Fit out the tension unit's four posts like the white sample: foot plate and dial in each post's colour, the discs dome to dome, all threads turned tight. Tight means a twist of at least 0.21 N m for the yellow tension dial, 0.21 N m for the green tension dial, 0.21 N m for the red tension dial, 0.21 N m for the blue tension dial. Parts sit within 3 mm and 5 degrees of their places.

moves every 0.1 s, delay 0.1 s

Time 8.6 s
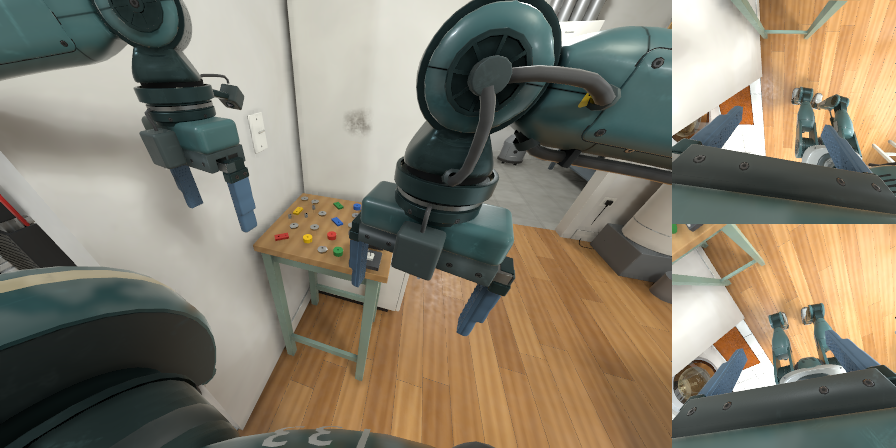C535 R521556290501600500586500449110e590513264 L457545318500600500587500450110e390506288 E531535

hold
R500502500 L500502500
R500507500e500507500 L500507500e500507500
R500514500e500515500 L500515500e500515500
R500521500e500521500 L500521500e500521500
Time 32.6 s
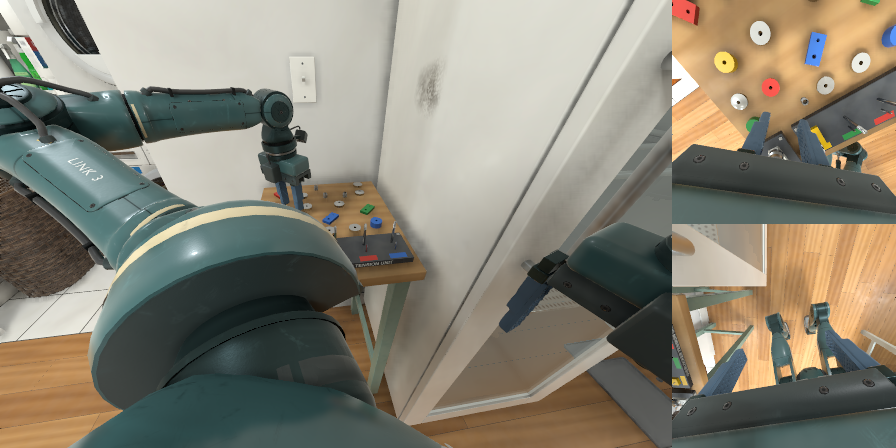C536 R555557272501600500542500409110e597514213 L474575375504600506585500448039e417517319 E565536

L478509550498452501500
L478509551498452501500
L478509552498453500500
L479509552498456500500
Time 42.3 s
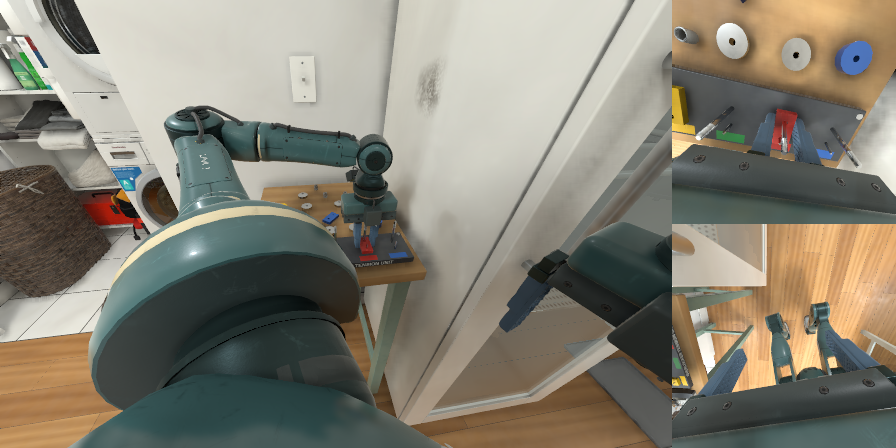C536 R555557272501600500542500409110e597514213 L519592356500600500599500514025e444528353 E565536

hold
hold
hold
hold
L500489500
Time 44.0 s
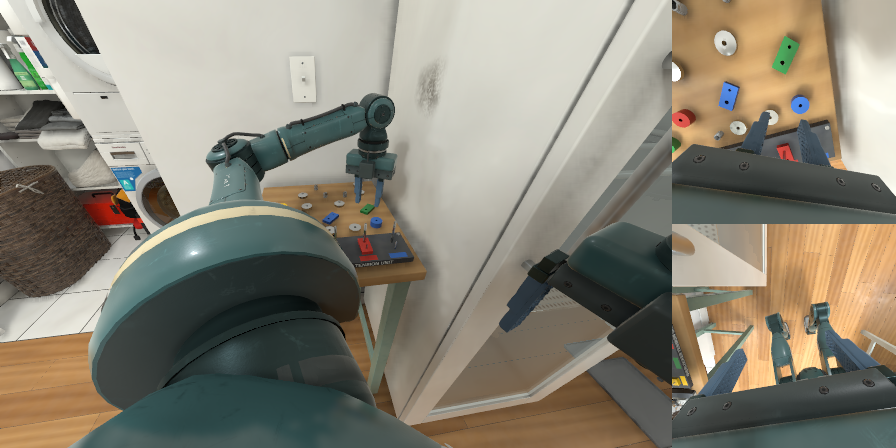C536 R555557272501600500542500409110e597514213 L523579384500600500591500459040e454542359 E565536

L507522544500515500500
L505523534501509500500
L503522520
L501514509
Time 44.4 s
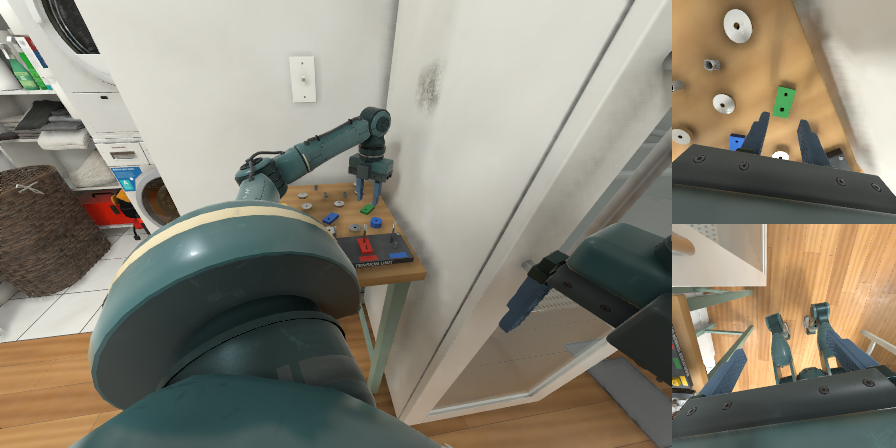C536 R555557272501600500542500409110e597514213 L525588399500600499582500443040e464552361 E565536

hold
hold
hold
hold
hold
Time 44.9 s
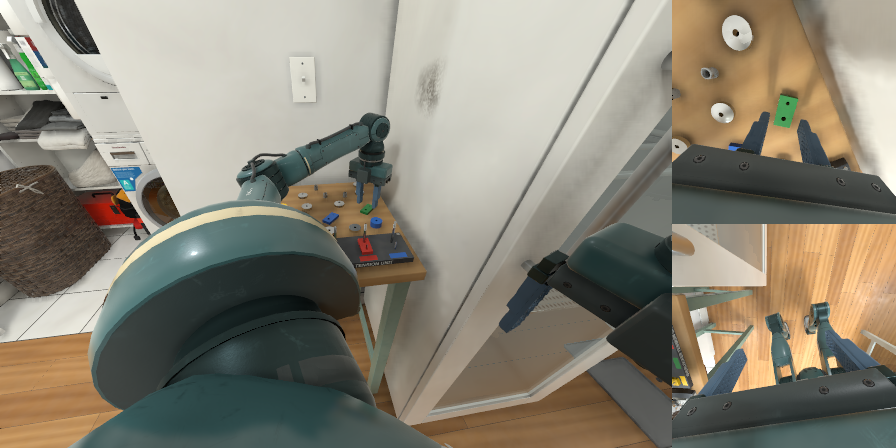C536 R555557272501600500542500409110e597514213 L526590401500600500583500444040e464553361 E565536

hold
L501506500
L501511500500501500500
L501514500
L500512500500501500500
L500507500
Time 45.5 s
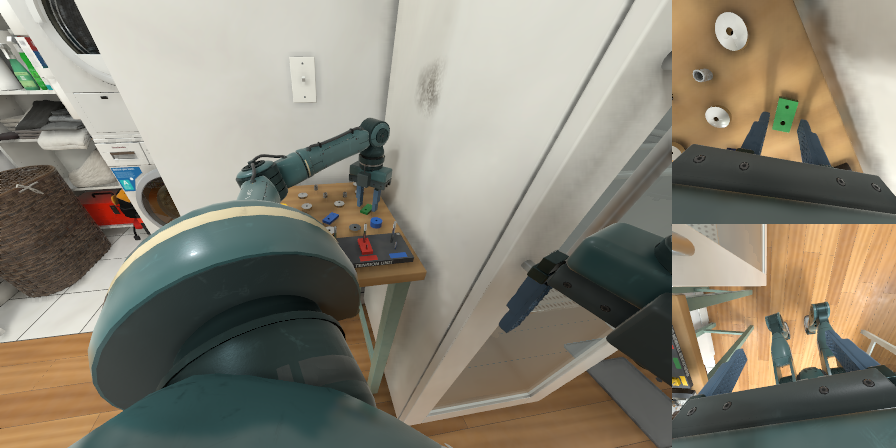C536 R555557272501600500542500409110e597514213 L526594400499600500582501443040e464553361 E565536

hold
L500500500
L500500500500500500492
hold
L500500500500500500492
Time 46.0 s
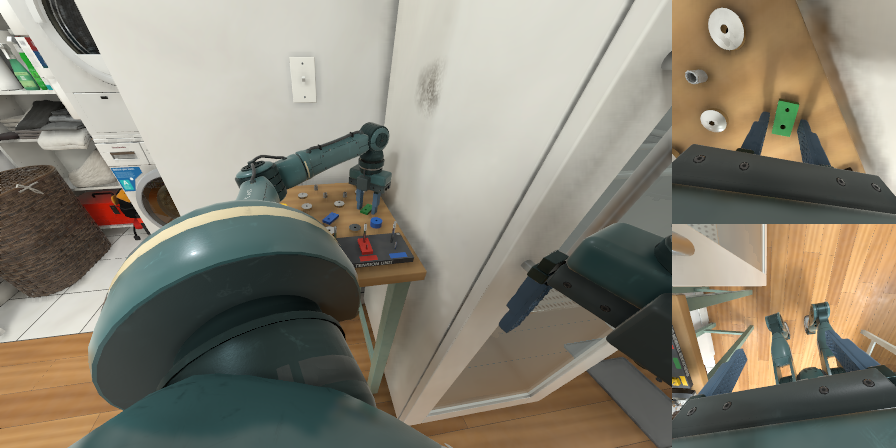C536 R555557272501600500542500409110e597514213 L526596400500600500582500442040e463554361 E565536

L500500500500500500492
hold
L500500500500500500492
hold
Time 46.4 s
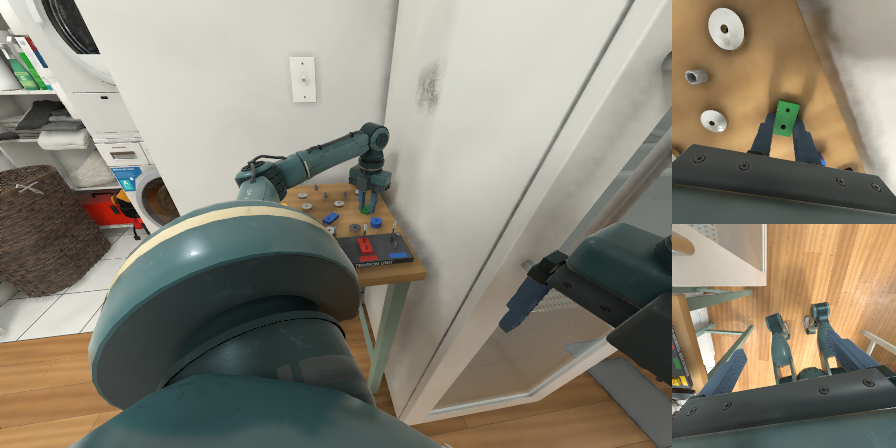C536 R555557272501600500542500409110e597514213 L526596401500600500582501442026e463554361 E565536

hold
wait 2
L499491499
L498482496500502500500
L494476488500511500500
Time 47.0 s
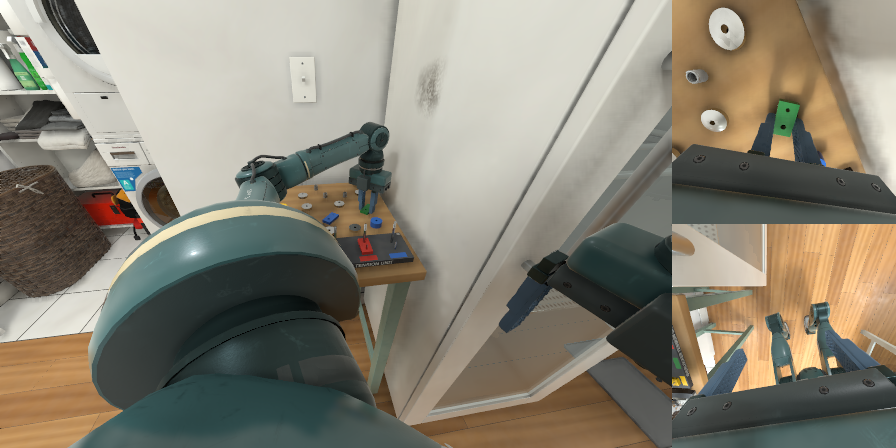C536 R555557272501600500542499409110e597514213 L526595400499600500582501442025e463553361 E565536

L490476480500522500500
L487479475500533500500
L487483474500541500500
L488487476500545500500
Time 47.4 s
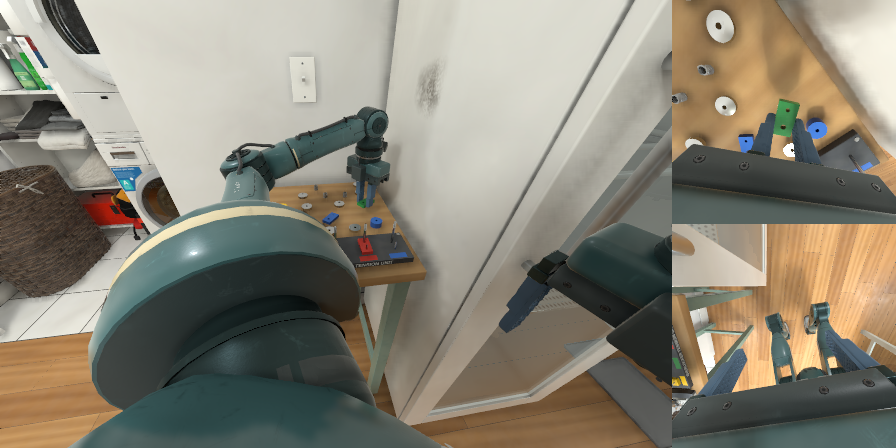C536 R555557272501600500542499409110e597514213 L522585393500600501562501422025e457546360 E565536

L489489477499545500500
L489491478499544500500
L489491478500544500500
L489491479500545500500
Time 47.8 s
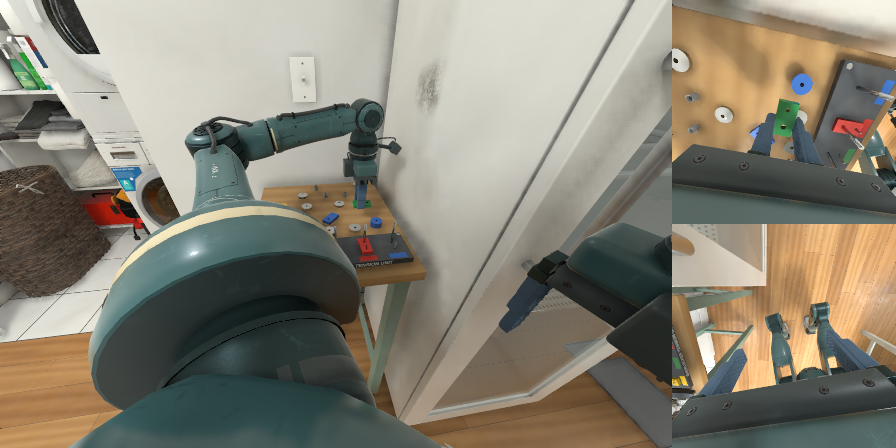C536 R555557272500600500542499409110e597514213 L517580383500600500503500400025e448533355 E565536

L489492479500545501500
L489492478500545500500
L488492477499545500500
L487491476499545500500
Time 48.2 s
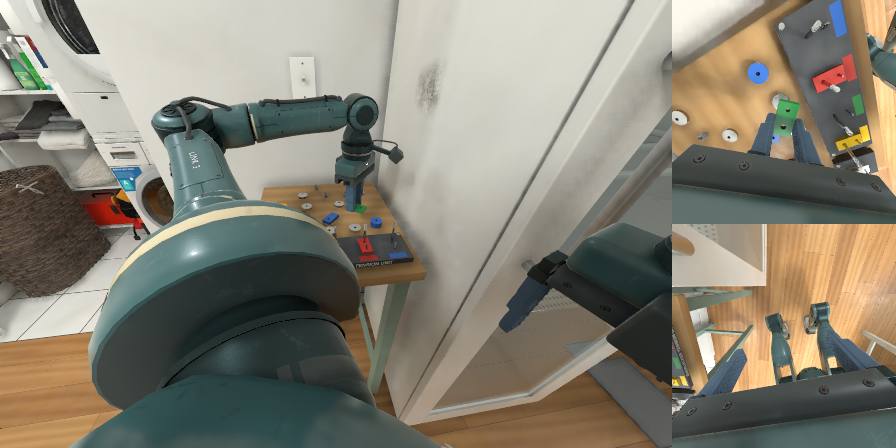C536 R555557272500600500542499409110e597514213 L513577374500600501442500419025e441525350 E565536

L487492474500544500500
L485493470500539500500
L483495467500533501500
L484499471500520501500
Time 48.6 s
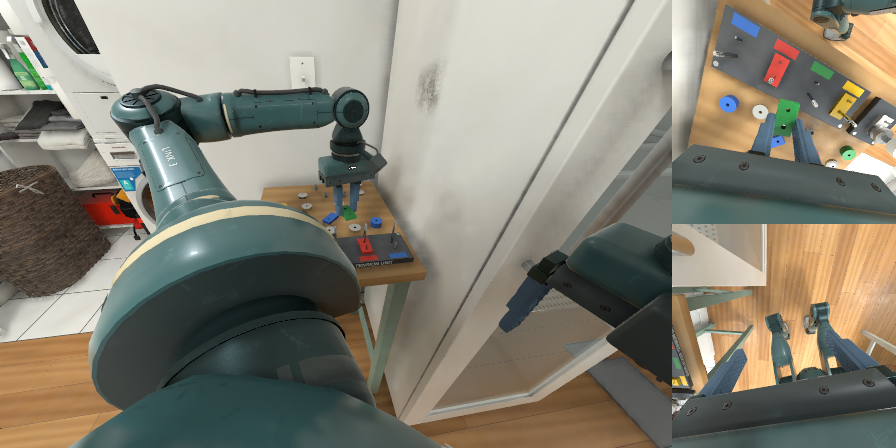C536 R555557272500600500542499409110e597514213 L507573363500600500405500468025e434521343 E565536

L488503477
L494503487
hold
L500500500
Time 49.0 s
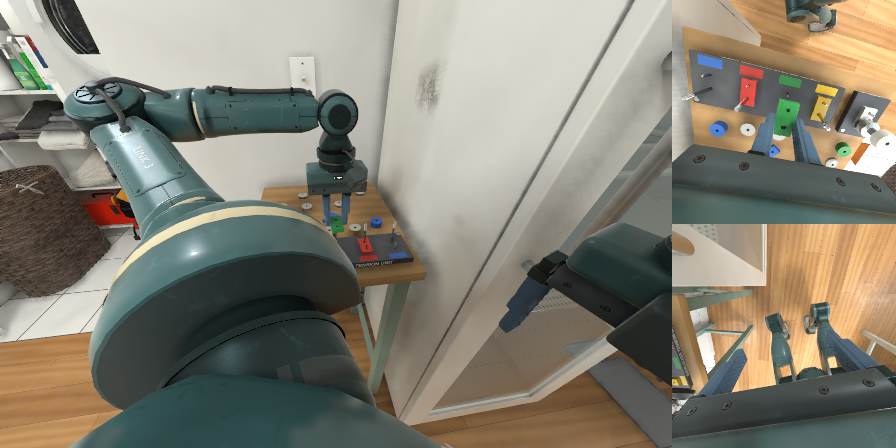C536 R555557272501600500542500409110e597514213 L502574353500600501401500485025e429518337 E565536

hold
hold
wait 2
L499502500
L499504501
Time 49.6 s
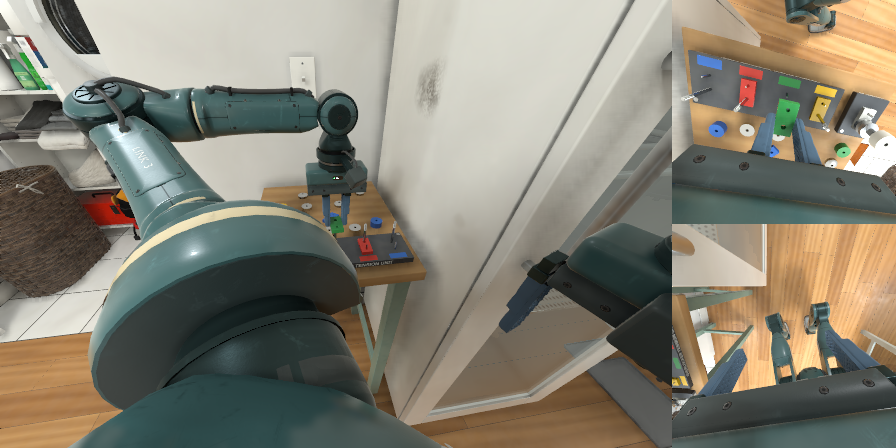C536 R555557272501600500542500409110e597514213 L502574353500600500401500485025e429518337 E565536

L499504501
L500504500
L500504500500501500500
L500504500
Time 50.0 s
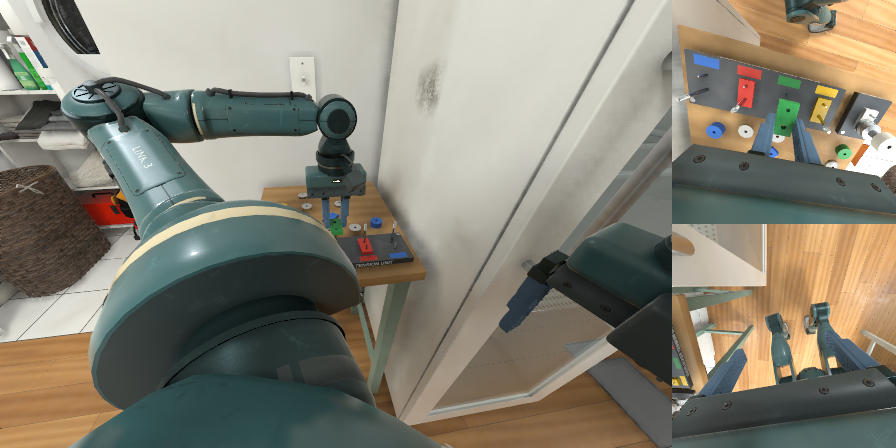C536 R555557272501600500542500409110e597514213 L502575354500600500401500485025e428518336 E565536

L500504500
L500504500
L500503500
hold
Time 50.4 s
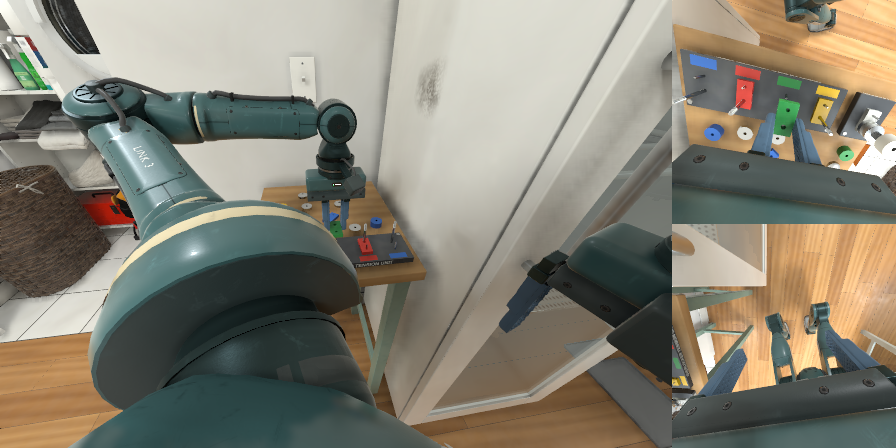C536 R555557272501600500542500409110e597514213 L501577354499600500401499486025e428518337 E565536

hold
hold
L500506500
L500512500
L500517500
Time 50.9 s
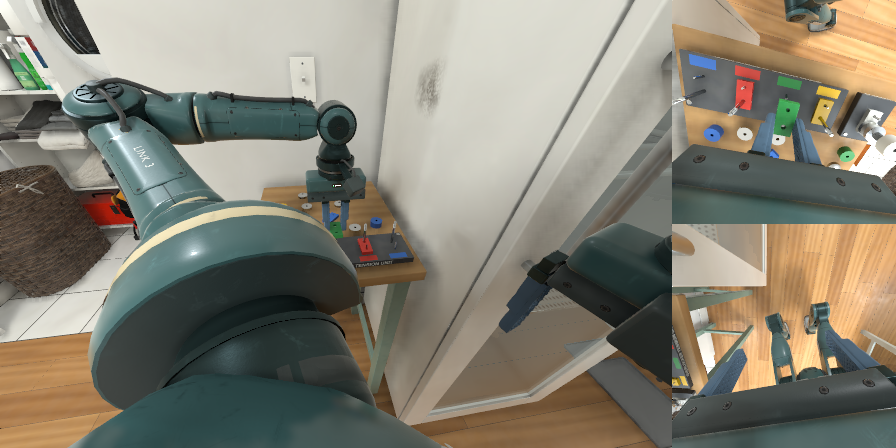C536 R555557272501600500542500409110e597514213 L502578354500600500401500486025e429518337 E565536

L500519500
L500517500
L500512500
L500506500
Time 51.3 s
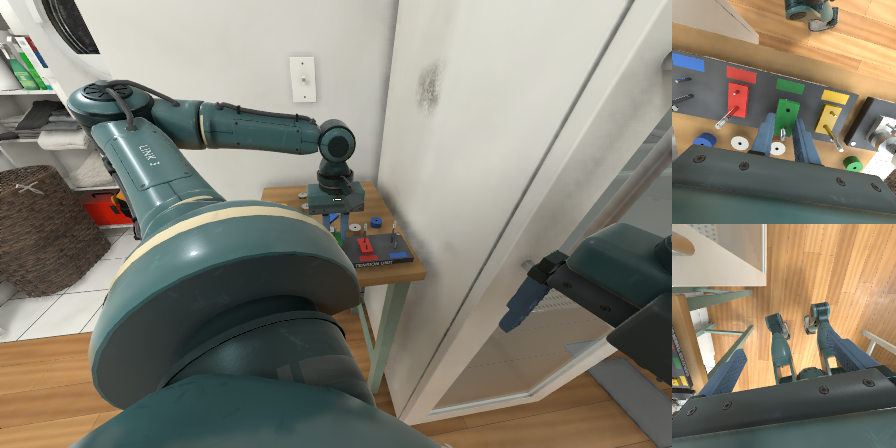C536 R555557272501600500542500409110e597514213 L502585353500600500401500486025e429519337 E565536

hold
hold
hold
L500505500
L500510500
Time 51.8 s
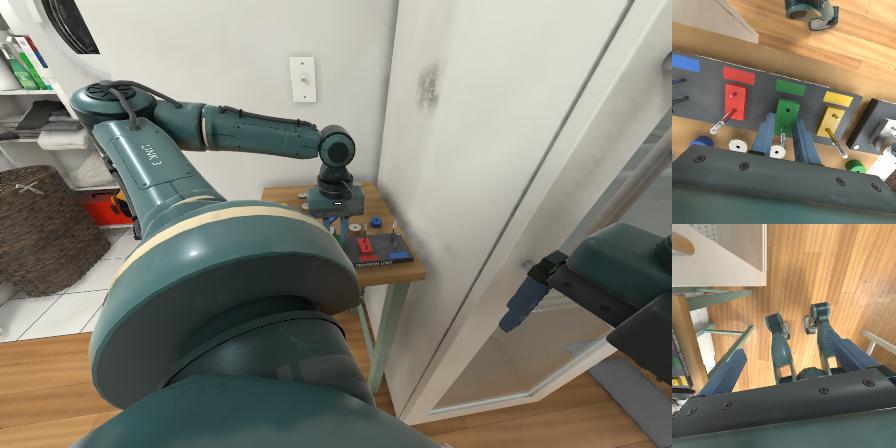C536 R555557272501600500542500409110e597514213 L502587353500600500401500486025e429519338 E565536

L500512500
L500509500
L500505500
hold
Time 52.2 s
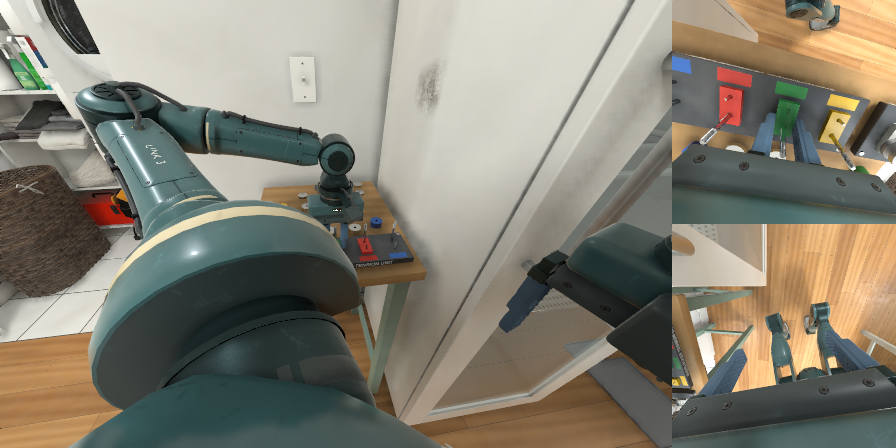C536 R555557272501600500542500409110e597514213 L502591353500600500401500486025e430519338 E565536

hold
hold
L500500500500500500512
hold
hold
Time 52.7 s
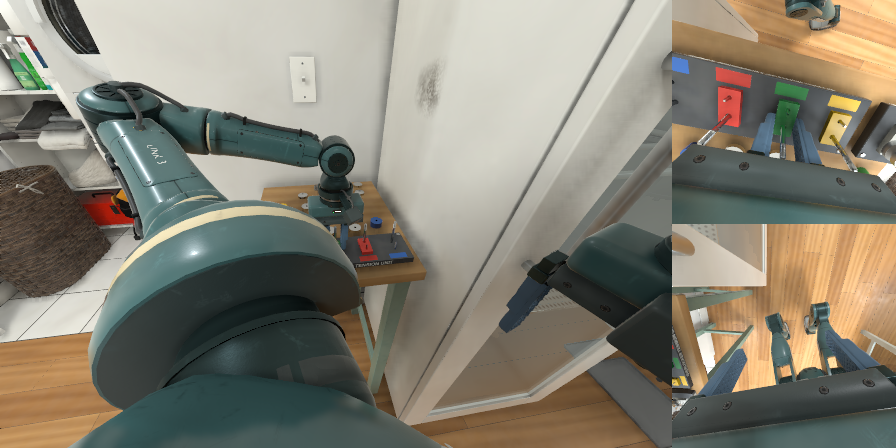C536 R555557272501600500542500409110e597514213 L502591353500600500401500486030e430519338 E565536

hold
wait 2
L500490500
L500478500
L500466500500505500500
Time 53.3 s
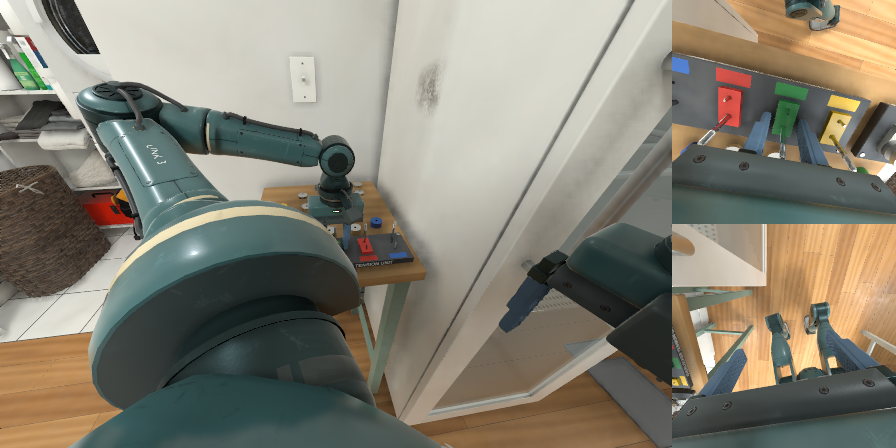C536 R555557272501600500542499409110e597514213 L502590353500600500401500486037e430519338 E565536

L500461502500511500503
L499468510499515500500
L497481519499516500500
L497494526500517500500
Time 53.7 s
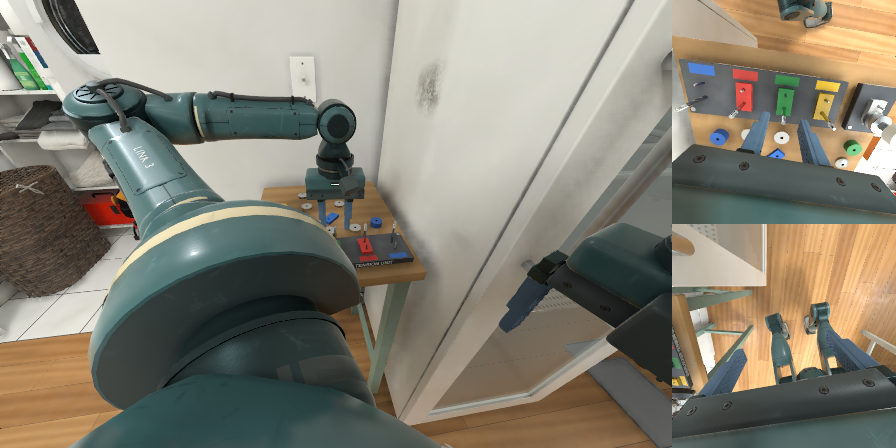C536 R555557272501600500542500409110e597514213 L501576355500600500400500499040e429519337 E565536

L497502530500518500500
L496508530500519500500
L496511530500518500500
L496512530501518500500
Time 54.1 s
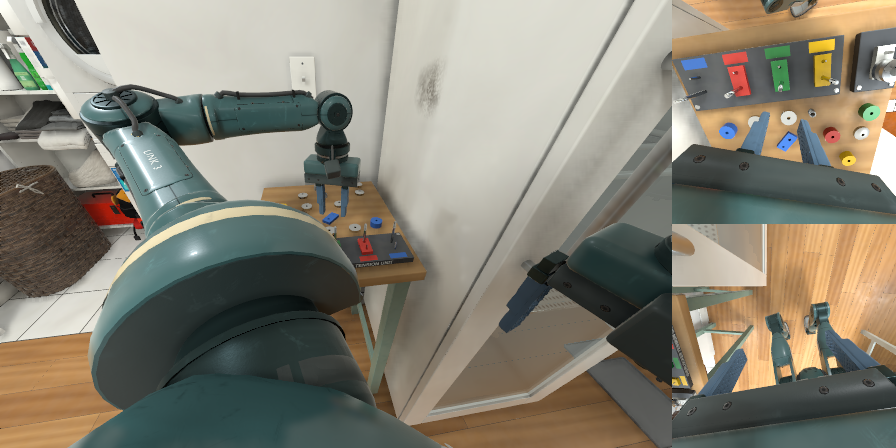C536 R555557272501600500542500409110e597514213 L500576367500600499403500524040e430521339 E565536

L497514532501518500500
L496518535500517500500
L496522535500514500500
L497523527501508500500
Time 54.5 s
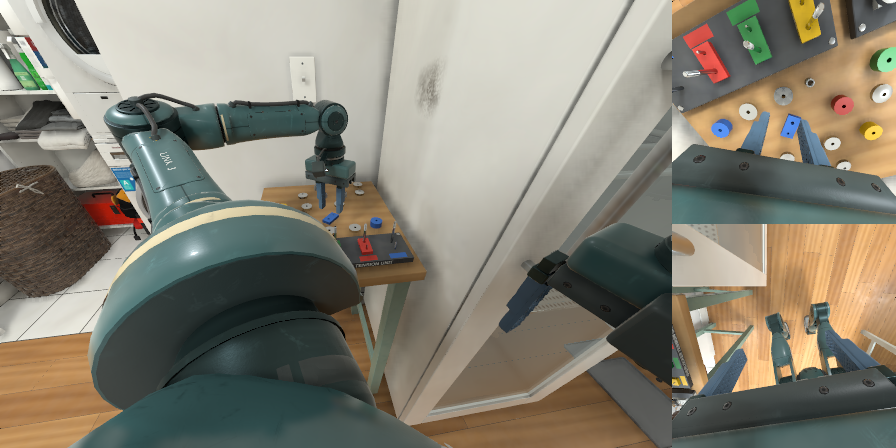C536 R555557272501600500542500409110e597514213 L498582380500600499412500548040e433524343 E565536

L498521516501503500500
L499513506
hold
L500500500
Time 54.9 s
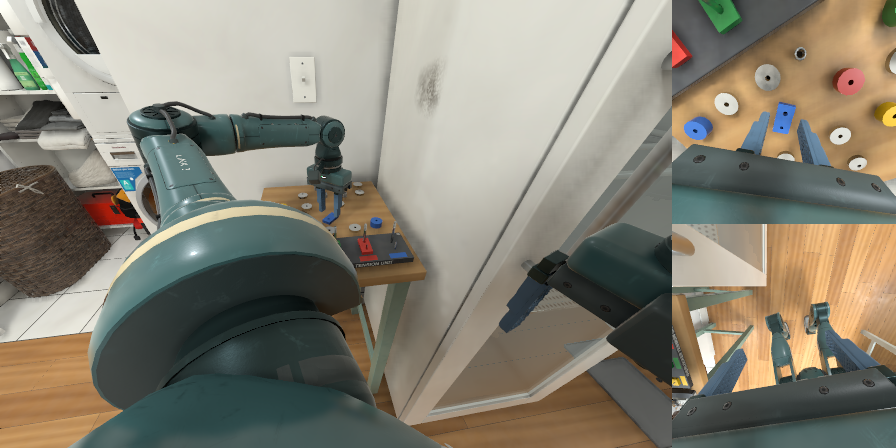C536 R555557272501600500542500409110e597514213 L497590388500600500416500555040e436527346 E565536

hold
hold
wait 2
L500506500
L500511501
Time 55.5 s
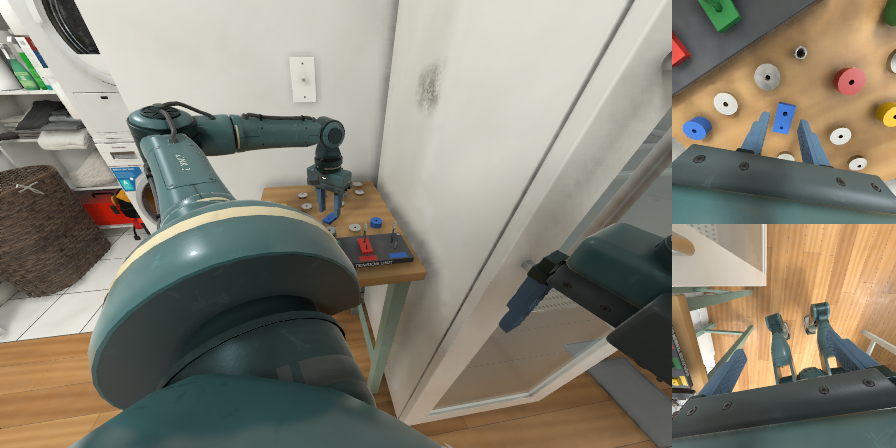C536 R555557272501600500542500409110e597514213 L497590388500600500416500554040e436527346 E565536

L500514501500501500500
L500512500
L500508500
L500503500
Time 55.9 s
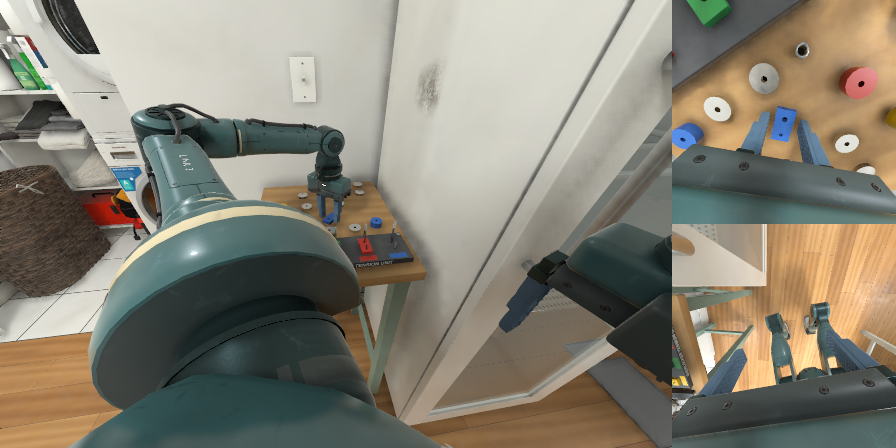C536 R555557272501600500542500409110e597514213 L497595388500600500417500555040e436527347 E565536

hold
L500500500500500500492
hold
L500500500500500500492
L500500500500500500492
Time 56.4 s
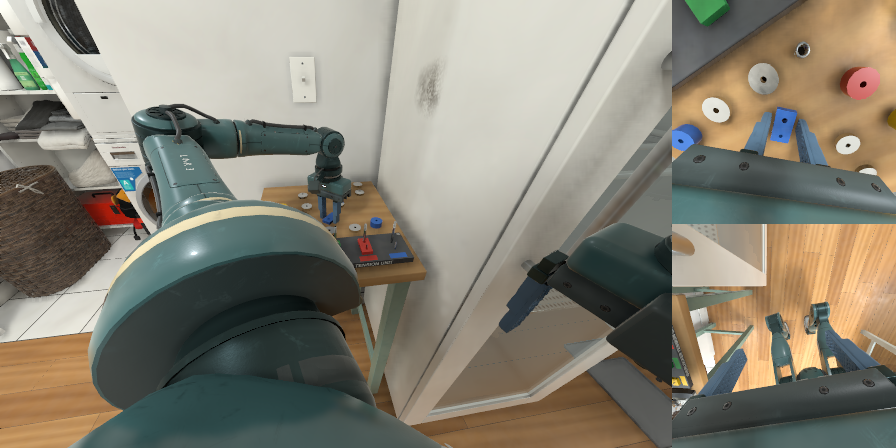C536 R555557272501600500542500409110e597514213 L497596388500600500417500555032e436527347 E565536

hold
L500500500500500500492
hold
hold
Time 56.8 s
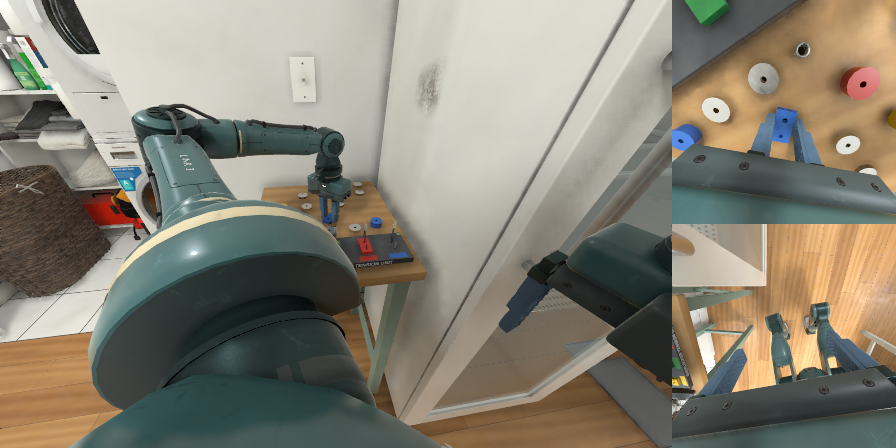C536 R555557272501600500542500409110e597514213 L497596388500600500417500555026e436527347 E565536

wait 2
L501490499
L503481497500499500500
L507479494500493500500
L510483492500485500500
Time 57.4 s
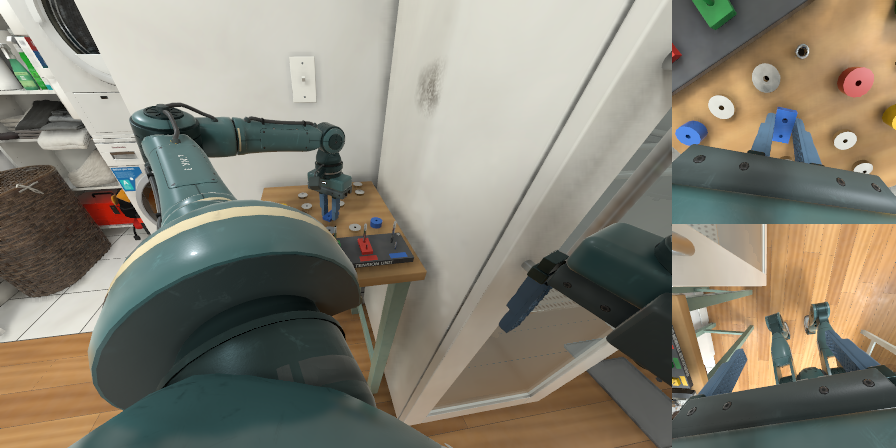C536 R555557272501600500542500409110e597514213 L498592388500600500416500555025e436527346 E565536

L513486490500472500500
L513487490500462500500
L513489490499456500500e505506505
L513491490499455500500
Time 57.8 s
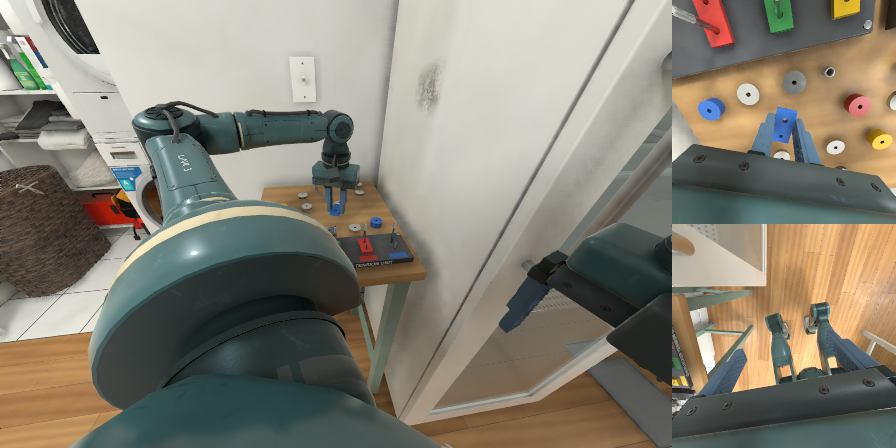C536 R555557272501600500542499409110e597514213 L503585384500600501402500521025e437527347 E565536

L513493491500454500500
L512493491500454500500
L511494491500454500500
L511494491500455500500
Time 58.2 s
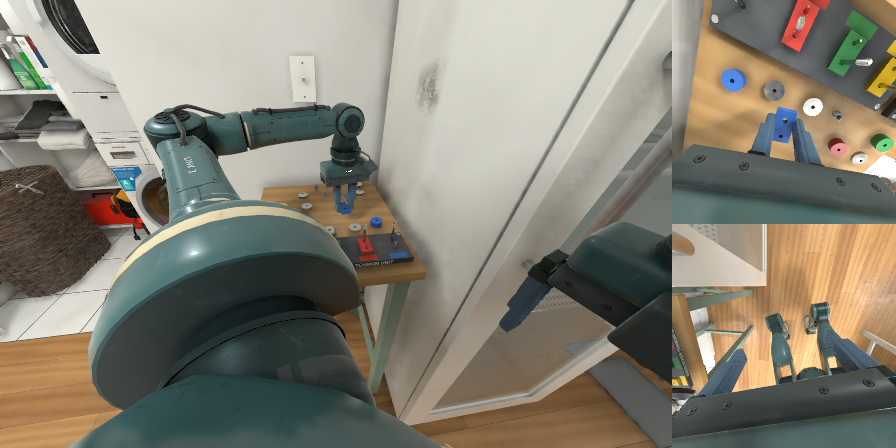C536 R555557272501600500542500409110e597514213 L508582380500600500410500457025e439529349 E565536

L511494491500454500500
L511495491499454500500
L511495492499454500500
L511495492500454500500
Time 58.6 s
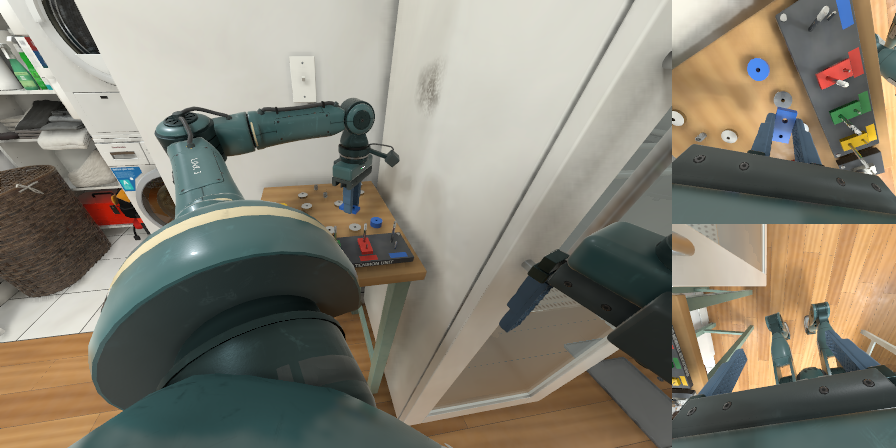C536 R555557272501600500542500409110e597514213 L513579377500600500455500411025e442530351 E565536

L511495492500455500500
L511495491500454500500
L511495491500454500500
L511495492500455500500
